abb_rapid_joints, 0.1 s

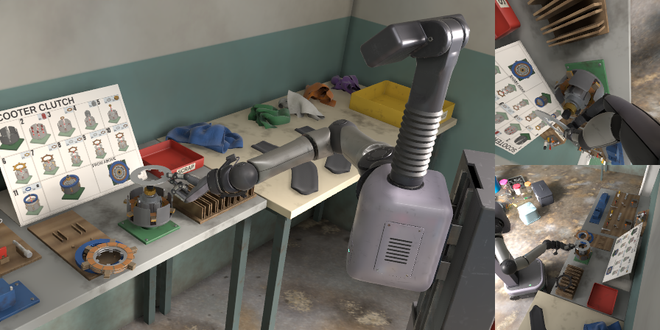R joints 63 74 98 116 6 41 92, 586 -262 162, 97 -8 24, 24 13 -96, 0, tips 13 32 105, 14 41 105, 6 38 53, -8 36 47. Torso joints 760. Base. Camera 219 1015 919, 12 -88 -47, -98 -18 10
MoveAbsJ [63.2,73.8,97.8,115.5,5.7,41.1,91.9], vmax, fine, tool0;
g_MoveTo 0.0;
Set_thumb [12.7,31.7,104.5];
Set_index [14.4,41.4,104.9];
Set_middle [5.6,37.8,52.9];
Set_ring [-8.2,35.8,47.2];
Set_torso [760.5];
Set_base [0.0,0.0,0.0];

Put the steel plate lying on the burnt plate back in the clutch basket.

MoveAbsJ [64.1,73.2,96.5,114.1,10.9,39.9,88.9], vmax, fine, tool0;
Set_thumb [13.8,43.7,100.5];
Set_index [15.2,35.8,102.3];
Set_middle [5.7,37.8,52.8];
Set_ring [-8.2,35.9,47.1];
Set_base [-0.1,0.0,0.0];
